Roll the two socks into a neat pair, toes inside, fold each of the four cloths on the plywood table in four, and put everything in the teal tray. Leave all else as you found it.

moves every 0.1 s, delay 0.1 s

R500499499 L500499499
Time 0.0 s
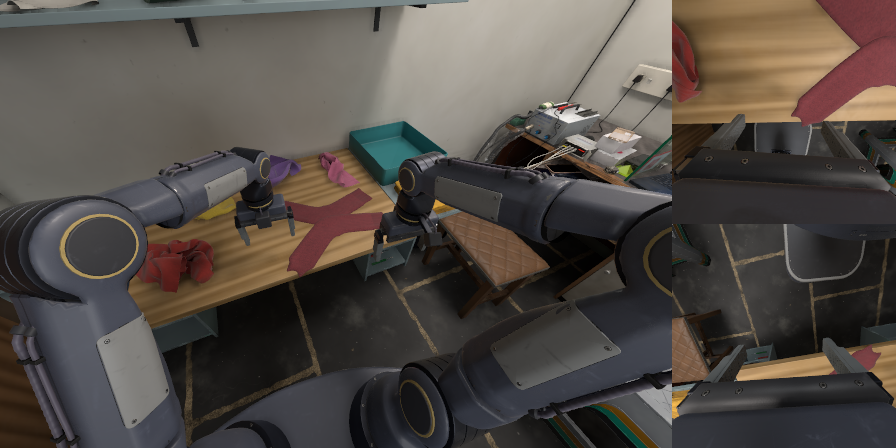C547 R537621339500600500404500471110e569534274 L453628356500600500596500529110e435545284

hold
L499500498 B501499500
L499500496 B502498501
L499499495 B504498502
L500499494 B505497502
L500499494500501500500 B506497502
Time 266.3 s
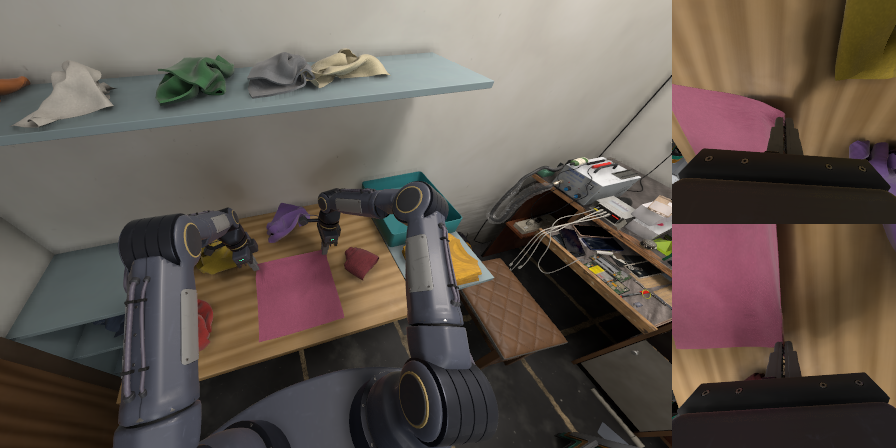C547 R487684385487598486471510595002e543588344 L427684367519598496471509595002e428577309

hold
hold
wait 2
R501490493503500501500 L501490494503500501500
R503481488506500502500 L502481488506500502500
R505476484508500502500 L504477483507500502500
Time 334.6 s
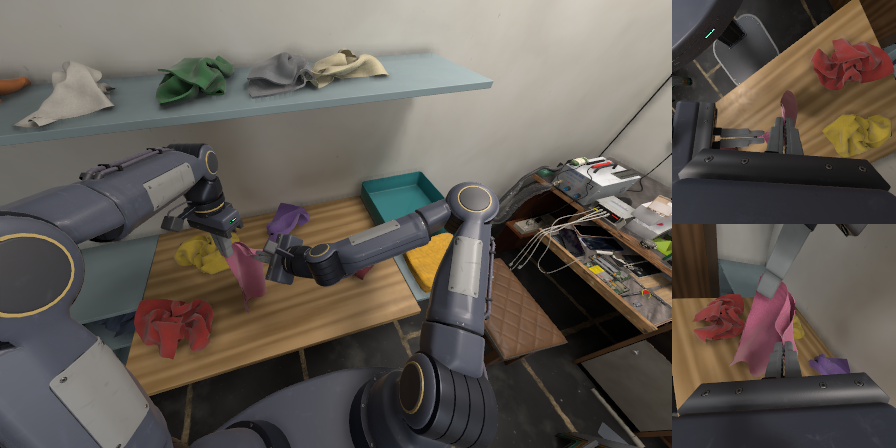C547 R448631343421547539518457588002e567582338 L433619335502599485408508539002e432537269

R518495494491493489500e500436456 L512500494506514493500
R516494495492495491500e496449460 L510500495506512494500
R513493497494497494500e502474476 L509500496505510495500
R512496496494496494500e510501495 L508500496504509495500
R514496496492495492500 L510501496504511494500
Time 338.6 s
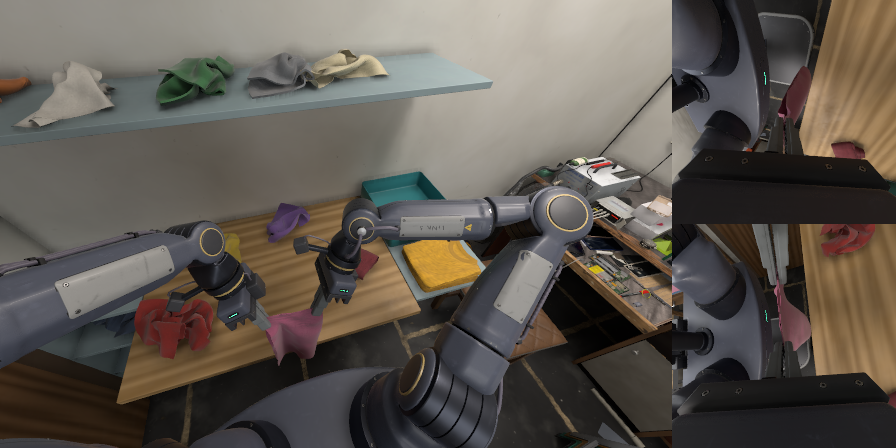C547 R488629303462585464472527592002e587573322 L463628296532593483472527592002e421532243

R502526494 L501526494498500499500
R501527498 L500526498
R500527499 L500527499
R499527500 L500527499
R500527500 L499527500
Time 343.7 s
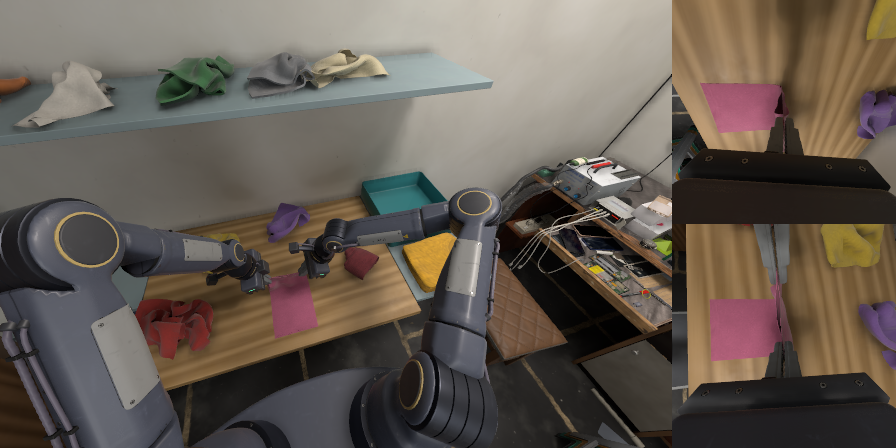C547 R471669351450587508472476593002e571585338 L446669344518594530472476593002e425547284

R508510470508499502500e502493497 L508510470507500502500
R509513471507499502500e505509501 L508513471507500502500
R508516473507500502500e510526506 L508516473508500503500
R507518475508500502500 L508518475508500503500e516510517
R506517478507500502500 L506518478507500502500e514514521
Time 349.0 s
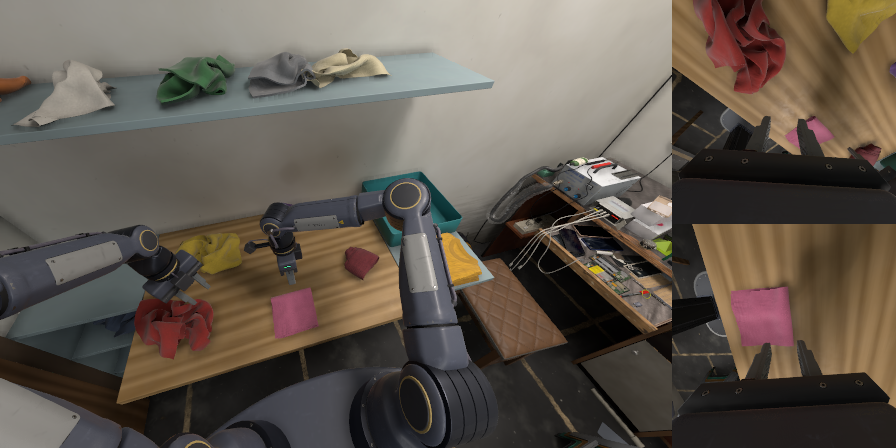C547 R463666348503599490471511595036e536586344 L408651325517598505548487587038e400546259

hold
hold
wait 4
R501499500 L502499499
hold
hold
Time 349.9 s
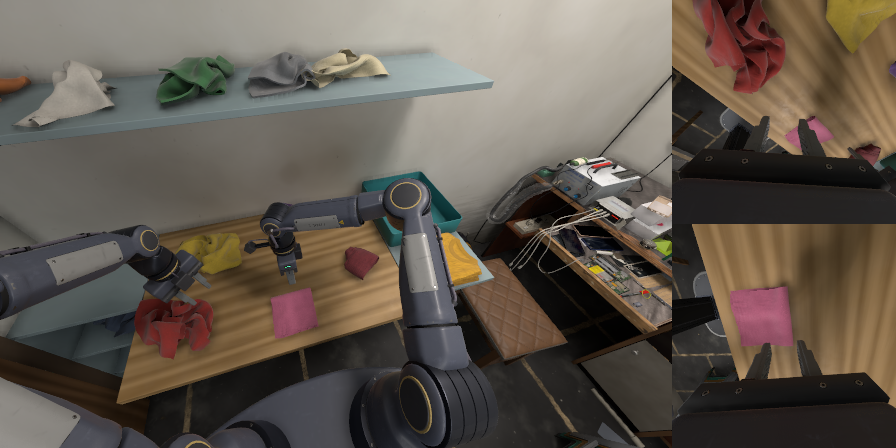C547 R463666348503599490471510595036e536586344 L408651325517598505548487587041e400546259

hold
R498515499500501500500
R495529498
R494535498500501500500
R494531499500501500500
R496528499500501500500
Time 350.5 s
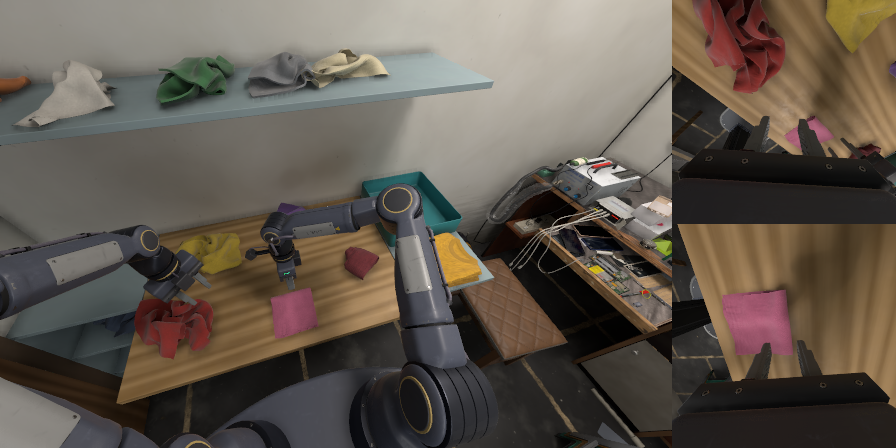C547 R462676348503599490472511595036e533591345 L408651325517598505548487587041e400546259

R498526498500501500500
R499523499
R500522500
R500519499
R500516499
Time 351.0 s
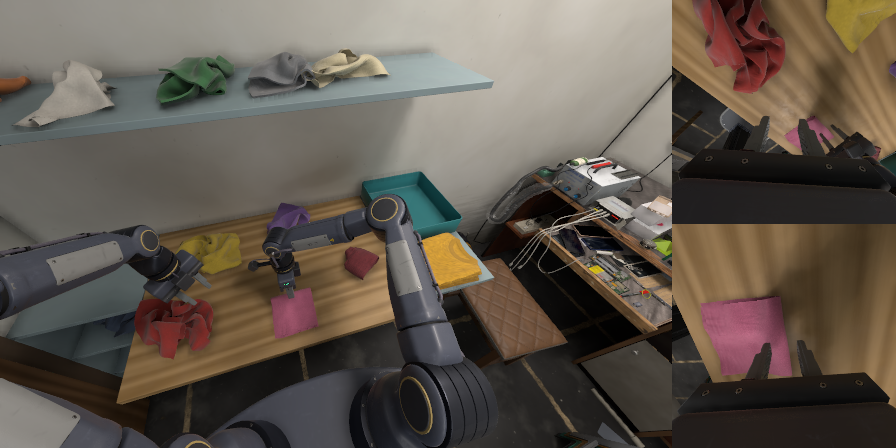C547 R460690348503599489473511596036e529599347 L408651325517598505548487587041e400546259

R501509499
hold
hold
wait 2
R500501500
R500502499
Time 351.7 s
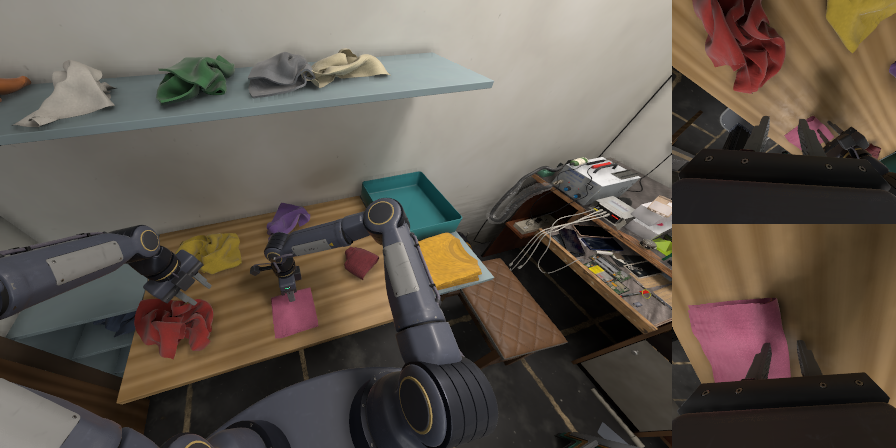C547 R460695348503599489473511596036e528602347 L408651325517598505548487587041e400546259

R501502499
R501502499
R501502499500500500503
R501502499500500500503
R501502499500500500503
R501501499500500500503
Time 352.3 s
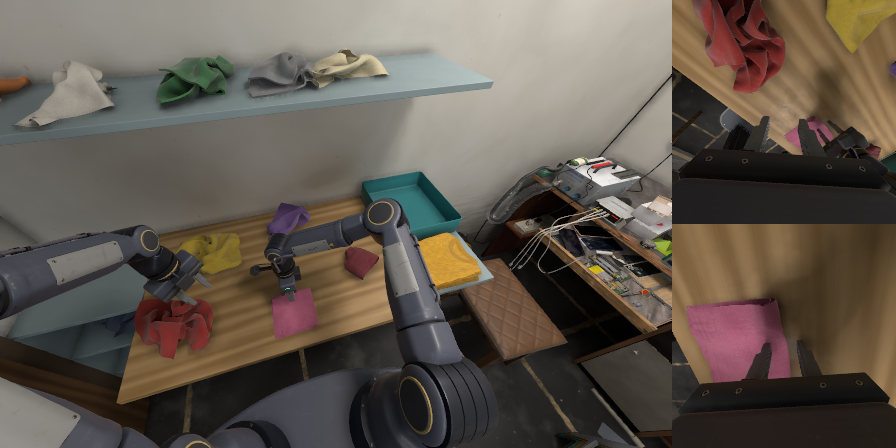C547 R460695348503599490473510596036e528602347 L408651325517598505548487587041e400546259

R501501499500500500503
hold
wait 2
R501502499500500500494
R501501498
R502501495499500500493
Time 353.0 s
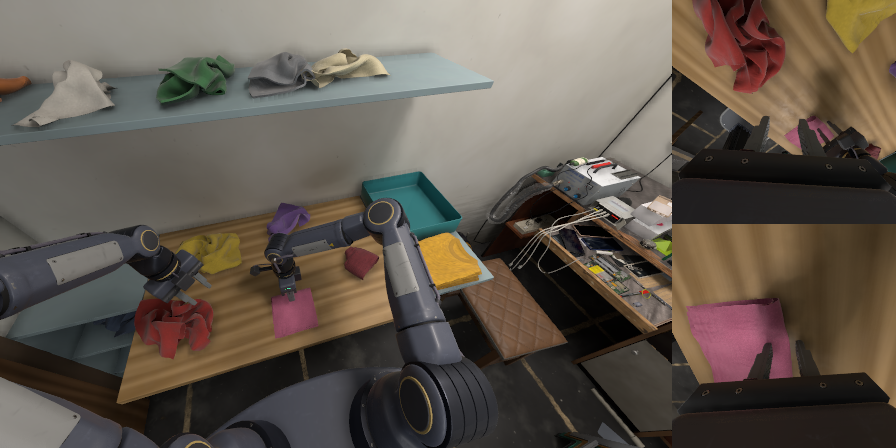C547 R460695348503600490474510596033e528602347 L408651325517598505548487587041e400546259

R502501494
R503501494499500499493
R503501494
R502501494500500500490
R502501494500500500490
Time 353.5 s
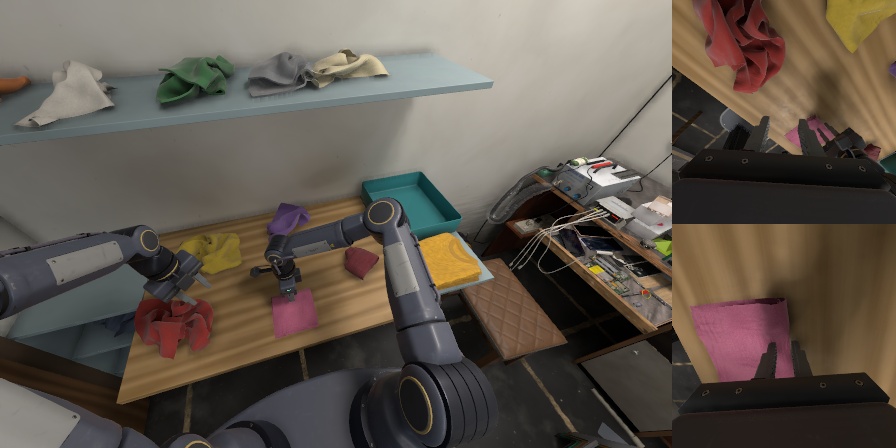C547 R460695346503599490474511596021e528602347 L408651325517598505548487587041e400546259

R503501495500500500494
R503501495
R503502495500500500494
R503502495500500500494
R503501496500500499495
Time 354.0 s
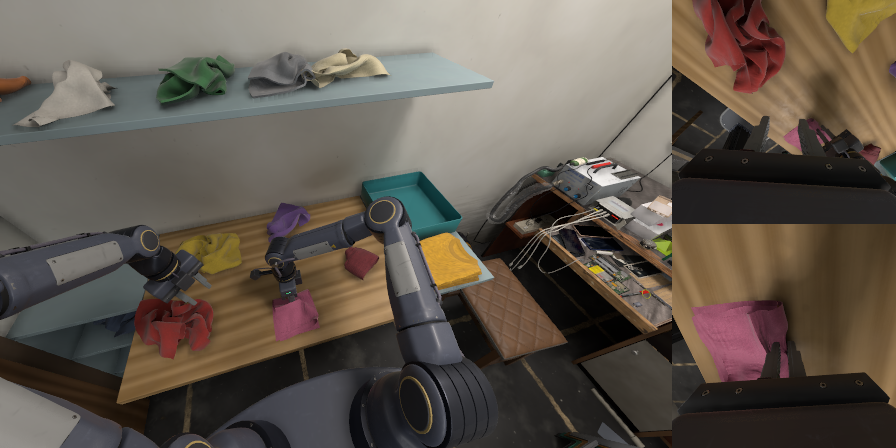C547 R461695344503599490474510596010e529601347 L408651325517598505548487587041e400546259

R502501497500500499495
R502502498500500500495
R502502498
hold
hold
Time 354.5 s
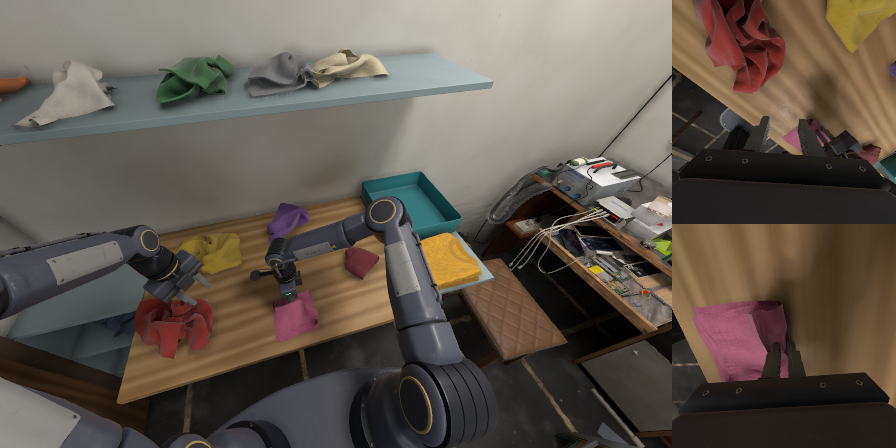C547 R461695343503599490474510596009e529601347 L408651325517598505548487587041e400546259

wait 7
R502500499
R501498500
R501497500
R501497501
R502497501
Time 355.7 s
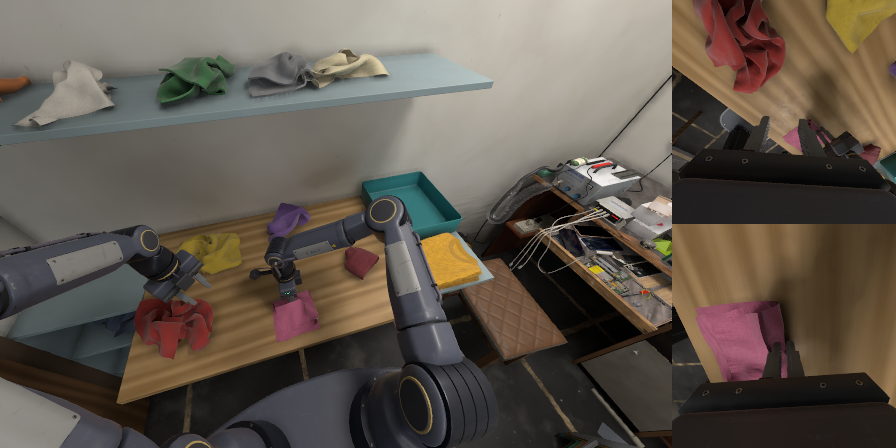C547 R461693344503599490474511596006e529600347 L408651325517598505548487587041e400546259

R502497502
R501497502
R500496502500500500500
hold
hold
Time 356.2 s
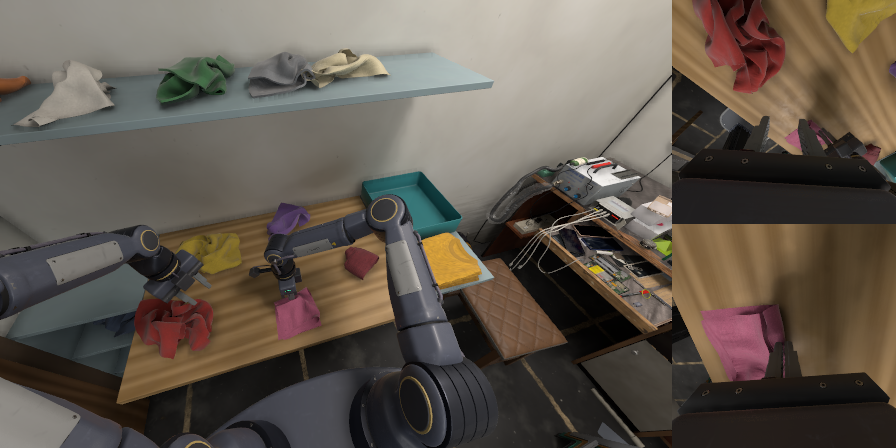C547 R461692344503599490474511596003e529599347 L408651325517598505548487587041e400546259

hold
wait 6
R501495498499500500500
R501491498498500499500
R502488498497500499500
R502489498497500499500
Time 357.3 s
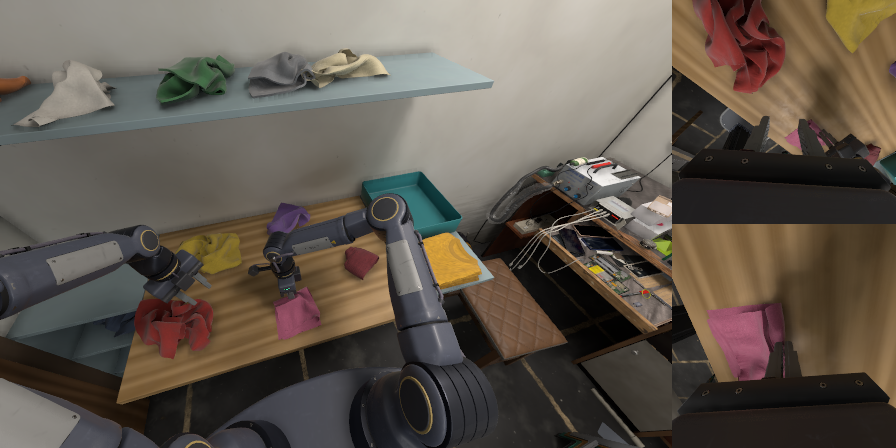C547 R461690344504599488474513596003e530599347 L408651325517598505548487587041e400546259

R501489497497500499500
R501489497497500499500
R501488497497500499500
R502489498498500499500
R501489498497500499500
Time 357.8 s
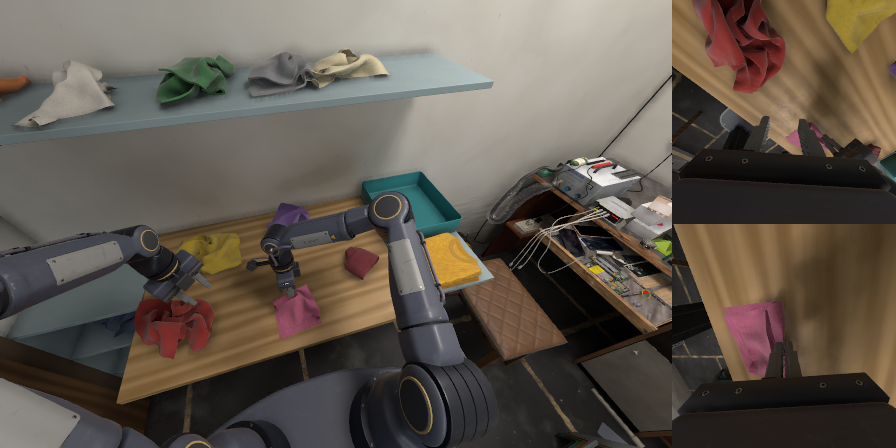C547 R461683343506598482474519595003e530596346 L408651325517598505548487587041e400546259

R501490498
R501493498498500500500
R501497498
hold
hold
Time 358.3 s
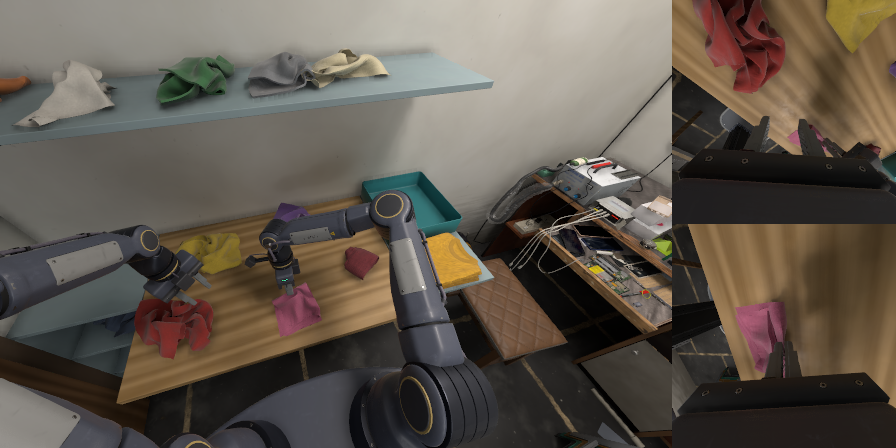C547 R461681342506598479474522594003e531596346 L408651325517598505548487587041e400546259

hold
R502491498501500500500
R502483497
R502479497
R503479497501500500500
R503479496
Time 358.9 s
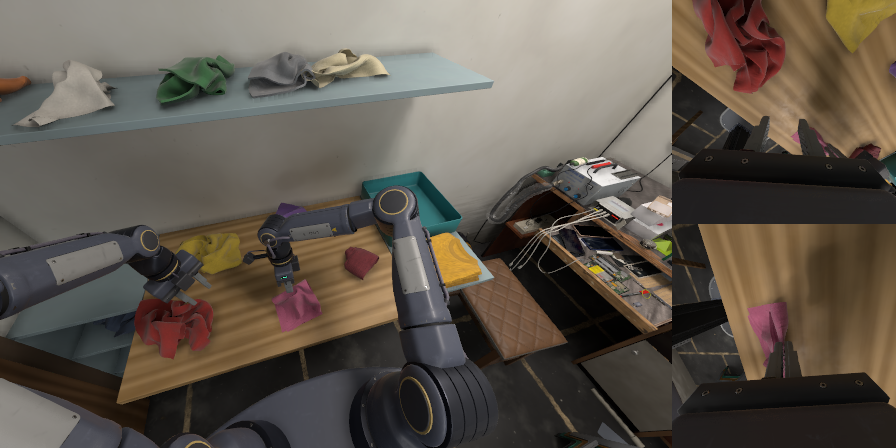C547 R462673341506598481474520594003e532591345 L408651325517598505548487587041e400546259

R503479496
R502479496
R502479497501500501500
R503480497
R503480497
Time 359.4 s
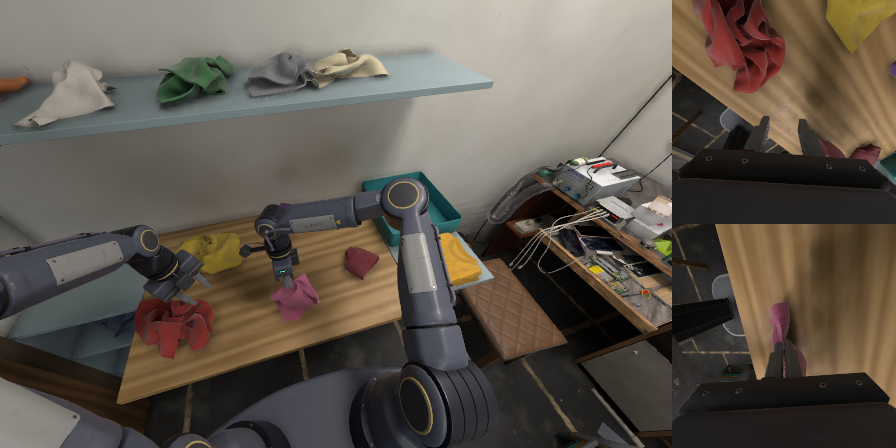C547 R463662340506598482474519595003e535584343 L408651325517598505548487587041e400546259

R502479496
R502480496501500500500
R502488497
hold
hold
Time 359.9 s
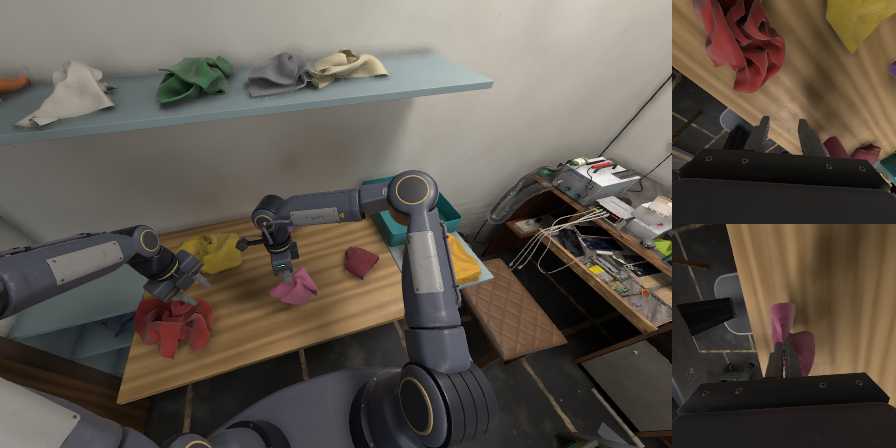C547 R464655339506598483474518595003e536579342 L408651325517598505548487587041e400546259

R501500500
hold
hold
hold
hold
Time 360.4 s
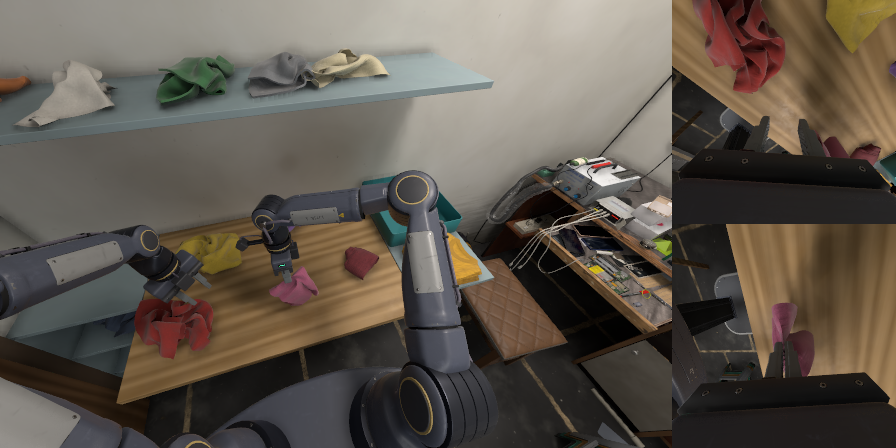C547 R464655339506598483474518595003e537579342 L408651325517598505548487587041e400546259

hold
hold
hold
hold
hold
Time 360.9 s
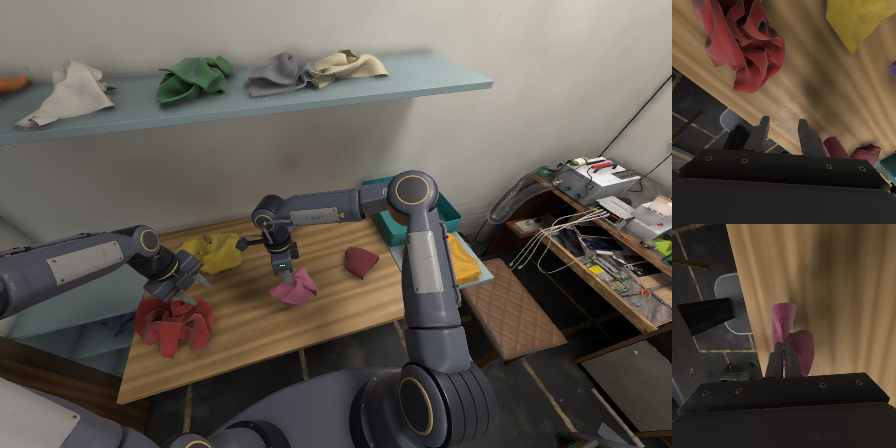C547 R464655339506598483474518595003e537580342 L408651325517598505548487587041e400546259

hold
hold
hold
hold
hold
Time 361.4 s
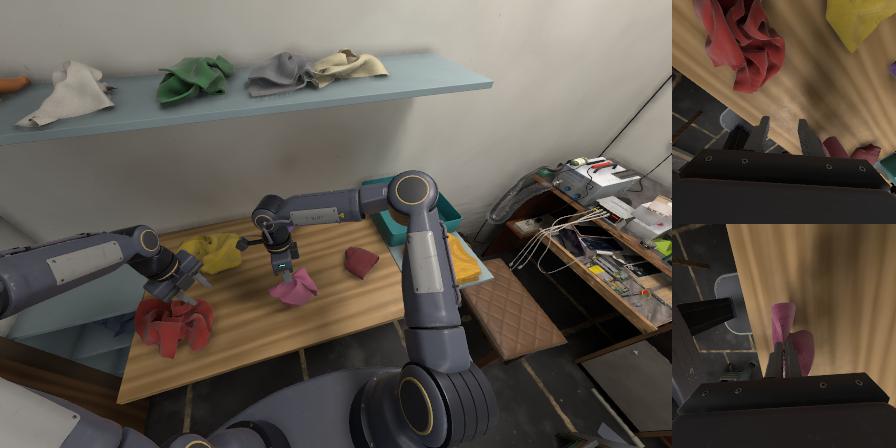C547 R464655339506598483474518595003e537580342 L408651325517598505548487587041e400546259

hold
hold
hold
hold
hold
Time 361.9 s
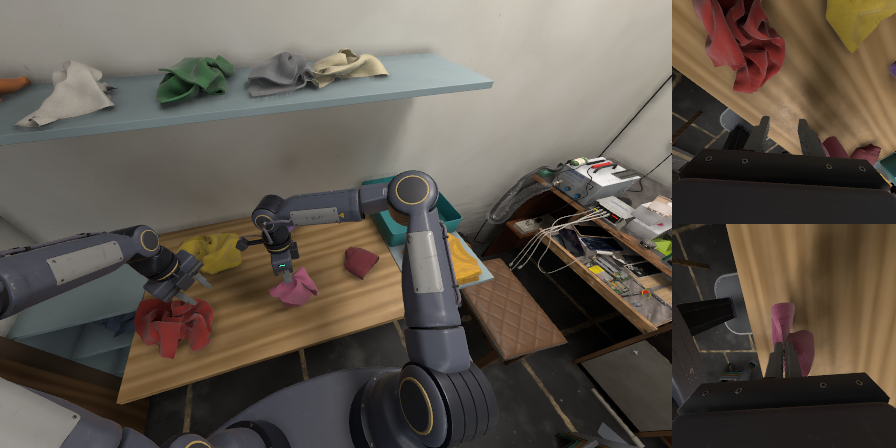C547 R464655339506598483474518595003e537580342 L408651325517598505548487587041e400546259

hold
R503495500501500502500 L505499500499496494500
R505490502501501503500 L510499502497493488500
R505488503501501504500 L511499502497492485500
R505489502501501503500 L511499503498492485503
R506489502501501503500 L512499502498492485500
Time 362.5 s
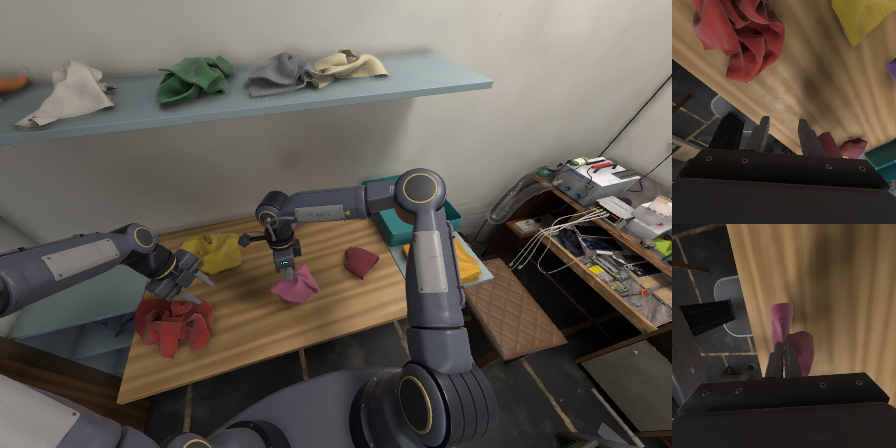C547 R465652340501599484474516595003e541577340 L411651326533594504537483591041e395550260

R506488502501502504500 L512499502497492485504
R506489502501502504500 L512500502497492485500
R505489502501501503500 L511500503498492485500
R505489502501501503500 L511499502498492485500
R505489502501501504500 L511499502497492485500
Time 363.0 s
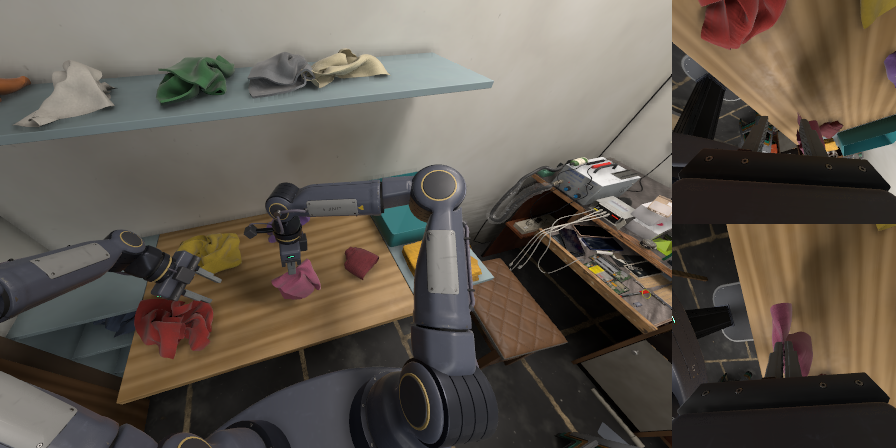C547 R468646341495599486476513596003e547574339 L417651328554584507519480596045e390555261

R506489502501501504500 L512499502497492485500e485516501
R506488503501501504500 L512499503497492485503
R505488502501501503500 L511499502498492485500
R506489502501502503500 L512500502498492485504
R505489502501502504500 L512500502497492485500
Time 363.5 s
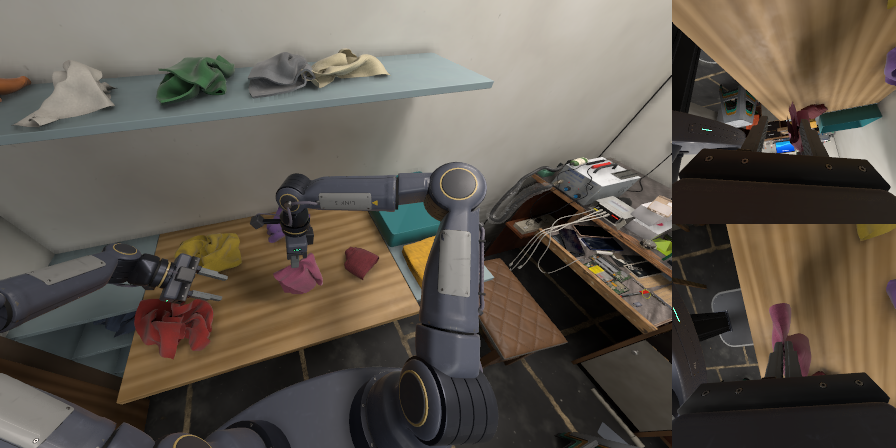C547 R470640343488599488477509597003e554571336 L423651330576564514497482598049e382564261

R506489502501501504500 L512499502497492486500
R506489502501501503500 L511499502497491486500
R506489502501501503500 L511499502498491485500
R505489502501501504500 L511499502498492485503
R505489503501501504500 L512500502497492485500
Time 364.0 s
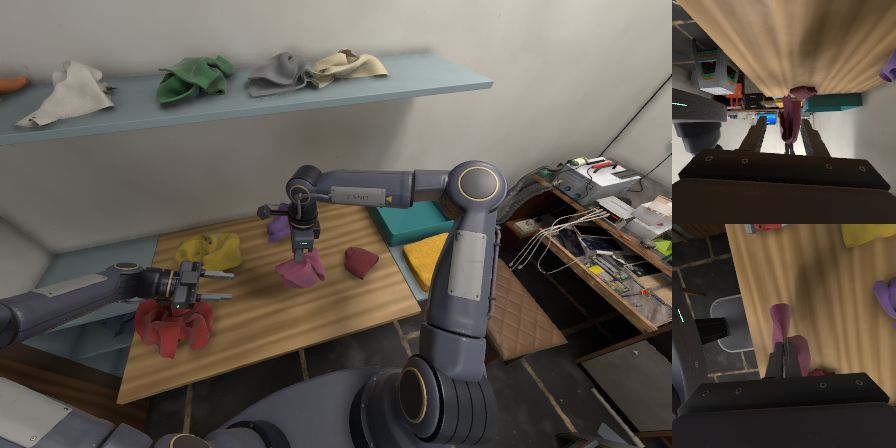C547 R473635345482598490479506598003e559569334 L428651331586545522480490597049e377570261

R505489502501501504500 L512500502497492485500
R505489502501501503500e510500497 L511499502498492486500
R504493501501501502500 L507499501499495491500
hold
hold
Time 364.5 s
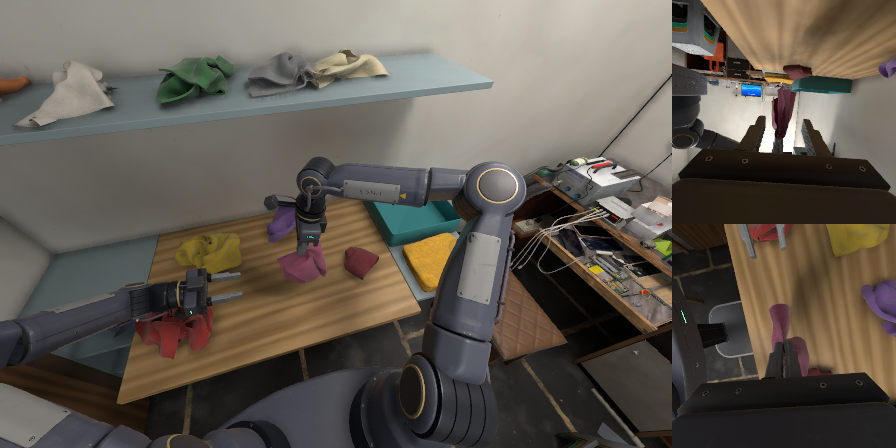C547 R475630346476597492481503598003e565568332 L433651333591524533466500594052e372580260

hold
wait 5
B500499500
B500493500
R501499499 B500482500
B500469500
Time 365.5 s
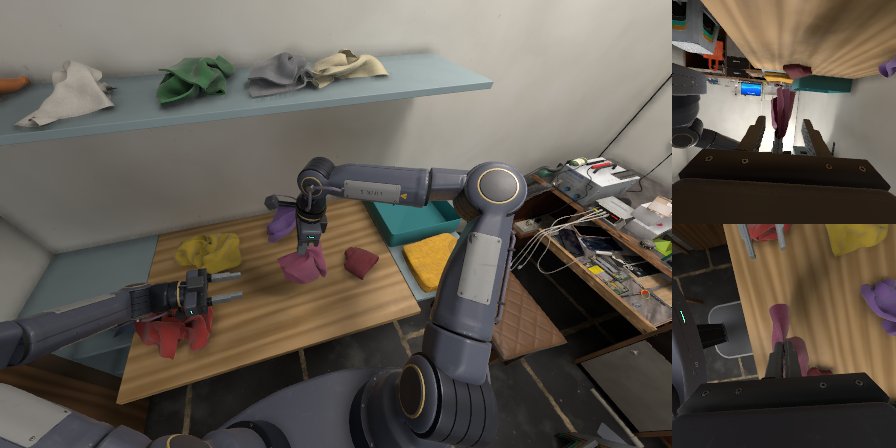C547 R475630346476597492481503598003e566568332 L433651333591524533466500594052e372580260

B500456500
B500446500
B500439499
B500436499
B500436500
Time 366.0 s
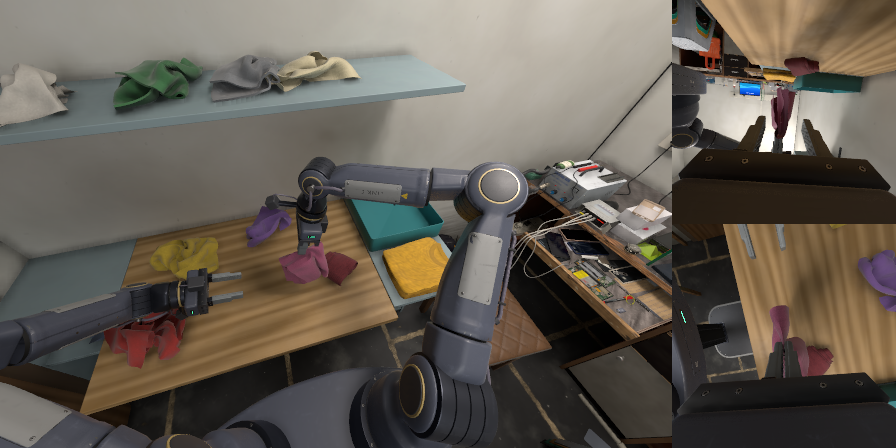C547 R475630346476597492481503598003e568568332 L433651333591524533466500594052e375580261

B500437500
B500442499
B500450499
B500459500
B500472500
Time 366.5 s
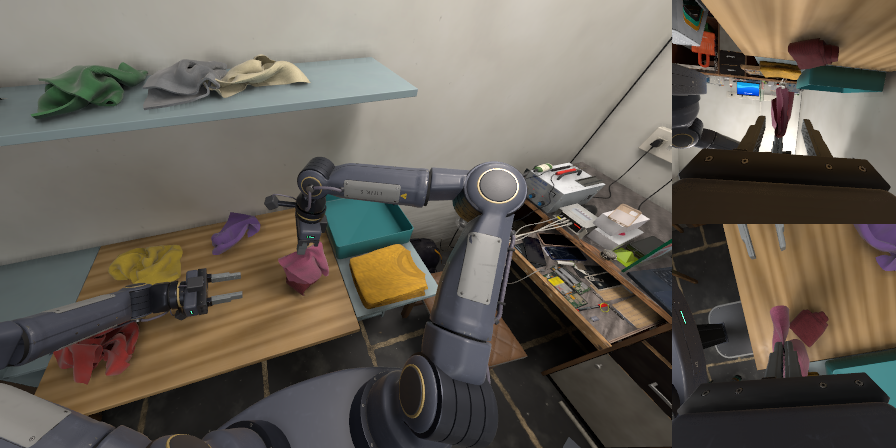C547 R474630346475597492481503598003e566568332 L433651333591524533466500594052e372580260

B500485500
hold
hold
hold
hold
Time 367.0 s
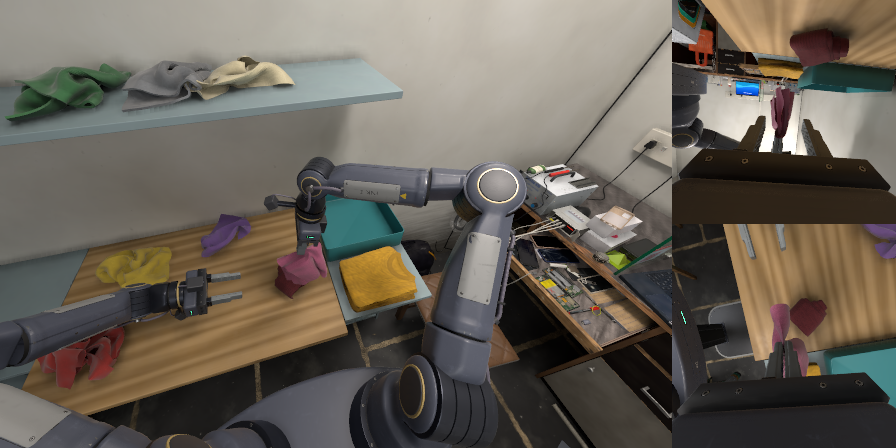C547 R475630346476597492481503598003e565568332 L433651333591524533466500594052e372580260

hold
hold
hold
hold
hold
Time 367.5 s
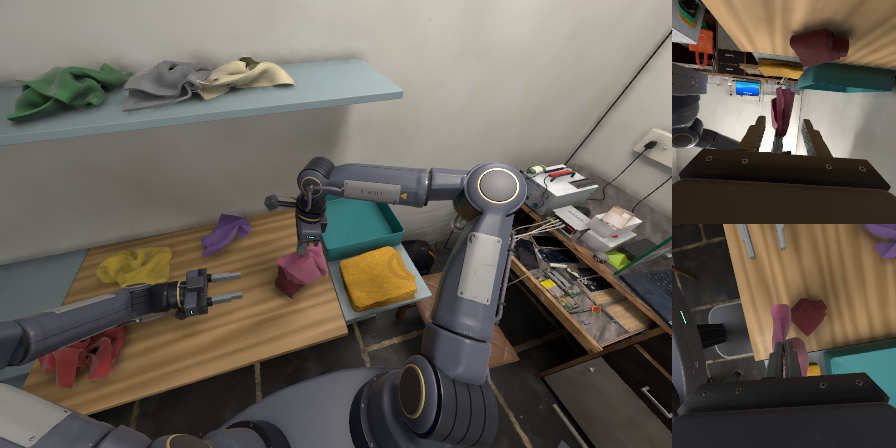C547 R475630346476597492481503598003e565568332 L433651333591524533466500594052e372580260

hold
hold
hold
hold
hold
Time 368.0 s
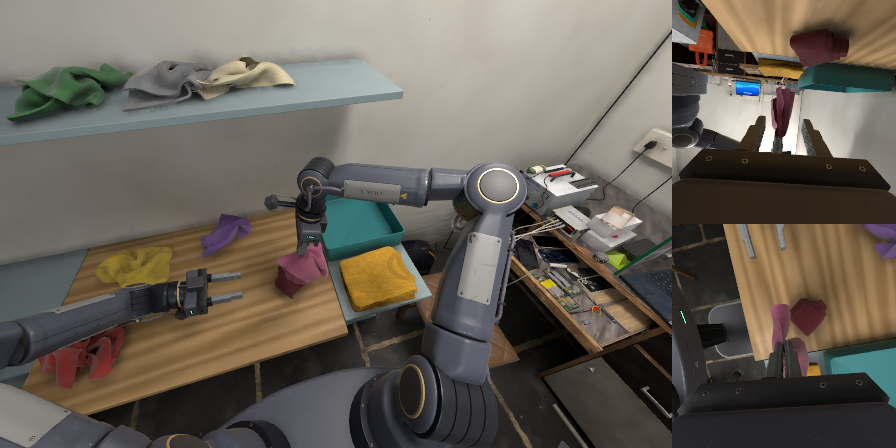C547 R475630346476597492481503598003e565568332 L433651333591524533466500594052e372580260

hold
hold
hold
hold
R499501509499506499500
R497503519498512499500
